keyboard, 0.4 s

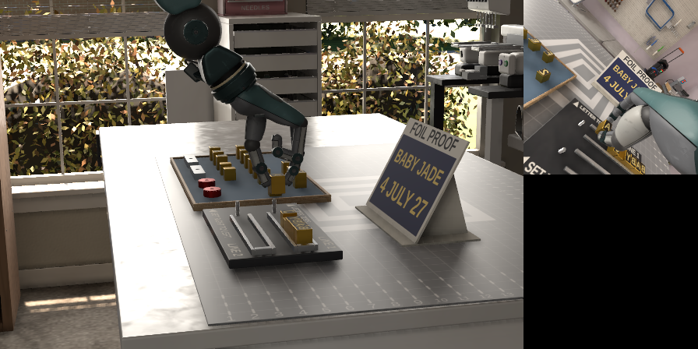R 17 269 1191, 0 100 0, 98 0 18, 7, tips 15 31 124, 16 61 125, 7 45 63. Base. Camera 348, 0 22 98, 100 2 0

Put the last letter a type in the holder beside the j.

> x7 B -47 0 0.0
